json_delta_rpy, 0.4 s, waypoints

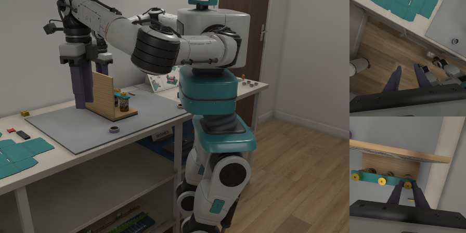R 478 -412 915, 0 0 -100, 66 -75 0, 34. L 441 260 1067, -1 0 -100, -26 -97 0, 44. Base. Camera 273 1101 1359, -10 -92 -38, -100 10 2

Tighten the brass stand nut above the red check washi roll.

{"right": {"position": {"x": 0.4, "y": 0.0, "z": 0.1}, "rotation": {"roll": 0.0, "pitch": -0.1, "yaw": 49.5}}, "left": {"position": {"x": 0.0, "y": 0.0, "z": 0.1}}}
